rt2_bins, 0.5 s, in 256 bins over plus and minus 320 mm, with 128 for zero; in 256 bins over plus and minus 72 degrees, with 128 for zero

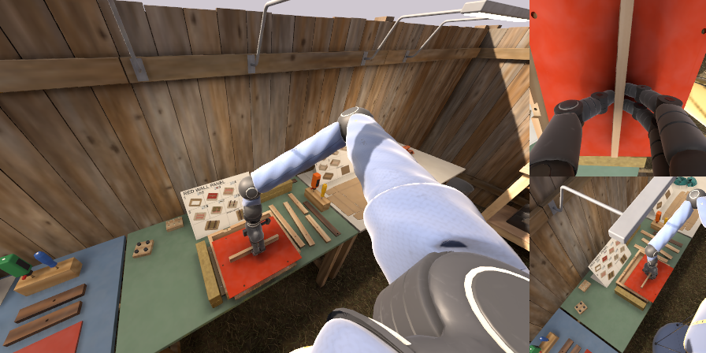R 581 -231 144, 0 0 -100, -100 0 0, 8, tips 0 -14 176, 15 16 178, -15 16 178. Base. Camera 135 -48 930, 71 -37 -60, -47 -88 0

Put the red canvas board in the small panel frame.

0 140 126 128 132 134 128 255 128 128 128 128 128 128 128 128 128 128 128 128
